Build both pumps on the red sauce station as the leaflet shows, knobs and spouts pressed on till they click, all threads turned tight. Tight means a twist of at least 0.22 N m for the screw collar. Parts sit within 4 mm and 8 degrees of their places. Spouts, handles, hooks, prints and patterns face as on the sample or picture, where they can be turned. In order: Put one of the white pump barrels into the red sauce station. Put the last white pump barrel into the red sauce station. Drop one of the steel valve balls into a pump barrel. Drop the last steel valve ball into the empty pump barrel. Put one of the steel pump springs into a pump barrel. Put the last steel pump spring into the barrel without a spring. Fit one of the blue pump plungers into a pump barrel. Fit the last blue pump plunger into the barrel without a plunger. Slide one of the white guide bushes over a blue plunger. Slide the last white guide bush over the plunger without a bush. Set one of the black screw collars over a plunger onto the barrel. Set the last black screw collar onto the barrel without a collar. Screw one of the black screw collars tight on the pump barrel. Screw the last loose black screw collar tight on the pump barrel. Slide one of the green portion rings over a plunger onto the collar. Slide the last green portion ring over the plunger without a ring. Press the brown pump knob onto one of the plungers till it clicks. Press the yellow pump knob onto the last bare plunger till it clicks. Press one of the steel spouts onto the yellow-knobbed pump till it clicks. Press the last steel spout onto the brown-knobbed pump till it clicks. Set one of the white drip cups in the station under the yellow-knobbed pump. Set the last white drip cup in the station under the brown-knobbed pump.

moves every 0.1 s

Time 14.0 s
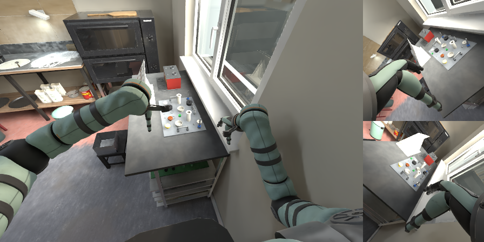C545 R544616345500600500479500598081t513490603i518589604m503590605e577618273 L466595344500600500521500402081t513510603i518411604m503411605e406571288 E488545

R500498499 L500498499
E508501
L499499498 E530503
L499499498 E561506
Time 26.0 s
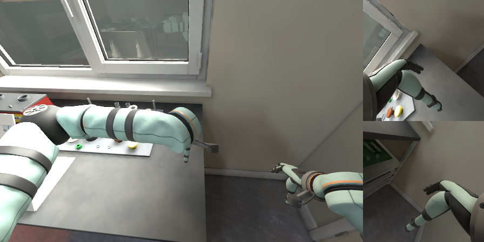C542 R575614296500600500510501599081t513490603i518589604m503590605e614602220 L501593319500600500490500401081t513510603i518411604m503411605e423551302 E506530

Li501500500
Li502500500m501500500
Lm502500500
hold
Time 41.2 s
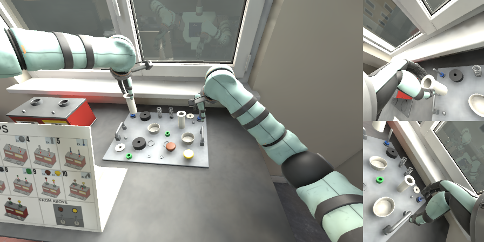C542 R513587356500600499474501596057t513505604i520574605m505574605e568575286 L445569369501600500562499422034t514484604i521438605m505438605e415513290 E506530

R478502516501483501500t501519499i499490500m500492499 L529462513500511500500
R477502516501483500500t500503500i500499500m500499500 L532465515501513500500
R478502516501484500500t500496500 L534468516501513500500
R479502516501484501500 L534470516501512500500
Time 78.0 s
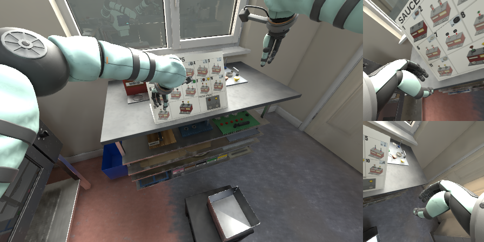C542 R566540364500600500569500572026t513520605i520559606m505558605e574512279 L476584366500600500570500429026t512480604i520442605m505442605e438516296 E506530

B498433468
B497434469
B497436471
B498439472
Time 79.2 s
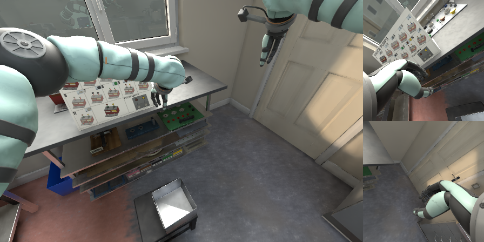C542 R565541364500600500569500573026t513520605i520559606m505558605e577512279 L475584366500600500570500429026t512480604i520442605m505442605e441516296 E506530

hold
hold
hold
hold
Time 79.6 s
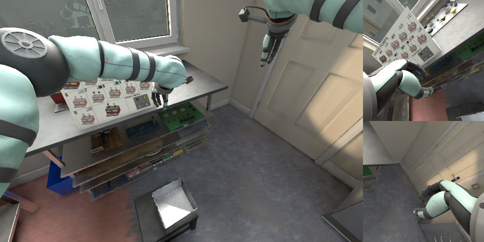C542 R566540364500600500569500573026t513520605i520559606m505558605e578512278 L475584366500600500570500429026t512480604i520442605m505442605e442516296 E506530

hold
hold
hold
B501498501
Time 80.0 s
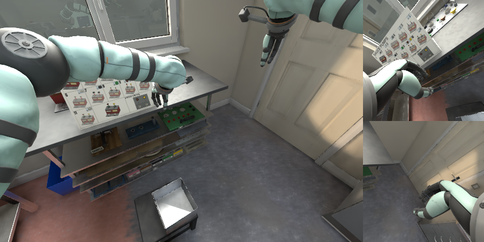C542 R566540364500600500569500573026t513520605i520559606m505558605e579512278 L475584366500600500570500429026t512480604i520442605m505442605e442516296 E506530

B504493505
B507486509
B511478514
B515471518
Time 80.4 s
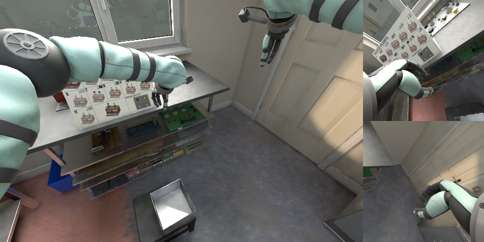C542 R566540364500600500569500573026t513520605i520559606m505558605e578512278 L476584366500600500570500429026t512480604i520442605m505442605e443516297 E506530

B518465522
B521459526
B525454529
B527450532
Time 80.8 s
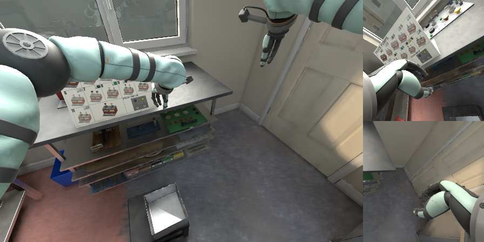C542 R566540364500600500569500572026t513520605i520559606m505558605e577512277 L476584366500600500570500429026t512480604i520442605m505442605e441516297 E506530

B529446535
B531443537
B532441538
B533440539
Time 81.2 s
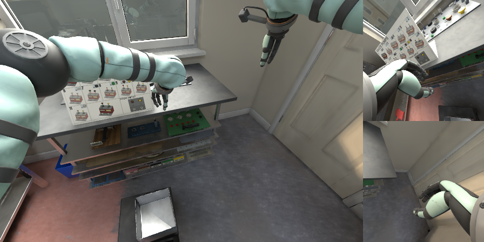C542 R566541364500600500569500572026t513520605i520559606m505558605e576512276 L475584366500600500570500429026t512480604i520442605m505442605e440516296 E506530

B534439539
B533439539
B532440539
B531443537
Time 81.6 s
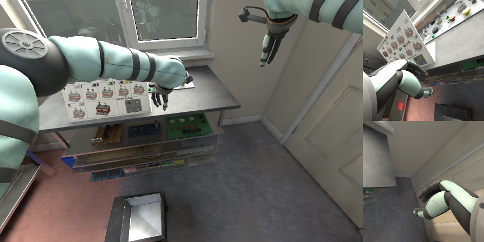C542 R566541364500600500569500572026t513520605i520559606m505558605e575512276 L475584366500600500570500429026t512480604i520442605m505442605e440516296 E506530

B530445535
B528449533
B525453530
B522458527
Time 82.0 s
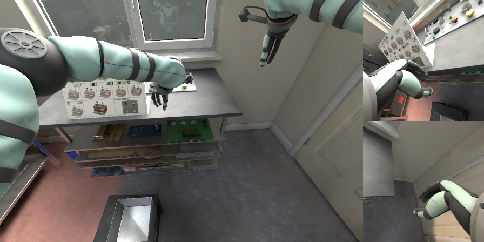C542 R565541364500600500569500573026t513520605i520559606m505558605e578512278 L475584366500600500570500429026t512480604i520442605m505442605e441516296 E506530

B519464523
B516470519
B512476515
B508483511
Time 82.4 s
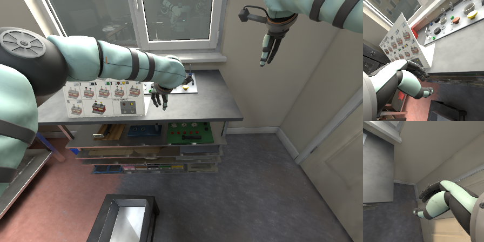C542 R565541364500600500569500573026t513520605i520559606m505558605e578512278 L475584366500600500570500429026t512480604i520442605m505442605e441516296 E506530

B505491506
hold
B504499500
B510499499
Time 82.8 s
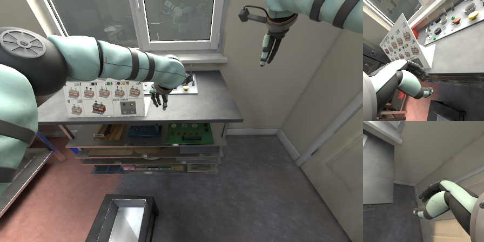C542 R566540364500600501569500573026t513520605i520559606m505558605e579512279 L475584366500600501570500429026t512480604i520442605m505442605e442516297 E506530

B516498498
B522496497
B528494497
B533494496
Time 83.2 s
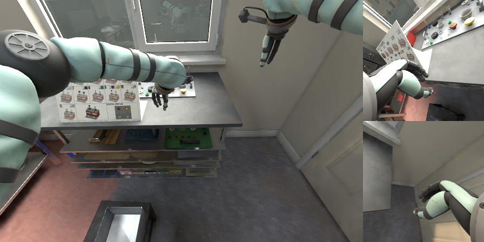C542 R566541365500600500569500573026t513520605i520559606m505558605e577512277 L476585366500600500570500429026t512480604i520442605m505442605e442517295 E506530

B537494495
B542493495
B546492495
B550491495
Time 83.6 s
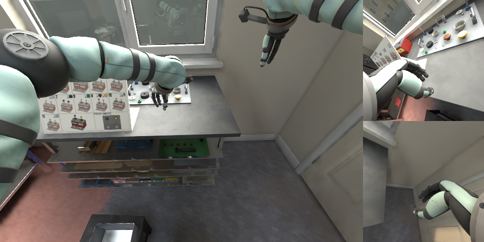C542 R566540364500600500569500573026t513520605i520559606m505558605e578512277 L476584366500600500570500429026t512480604i520442605m505442605e442516294 E506530

B553490494
B556489493
B558489493
B560489493
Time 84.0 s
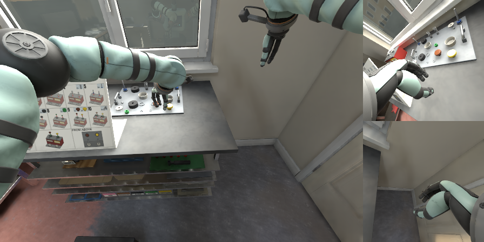C542 R566541364500600500569500573026t513520605i520559606m505558605e577512276 L475584366500600500570500429026t512480604i520442605m505442605e441516293 E506530

B560490493
B561489493
B560489493
B560489493
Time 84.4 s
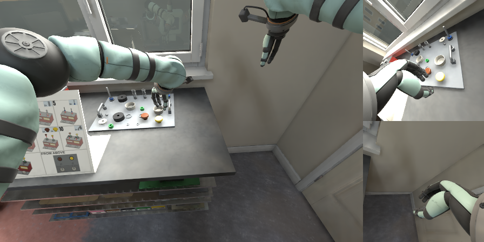C542 R566541364500600500569500573026t513520605i520559606m505558605e577512275 L475584366500600500570500429026t512480604i520442605m505442605e441516293 E506530

B559490493
B557490493
B554490494
B551490494
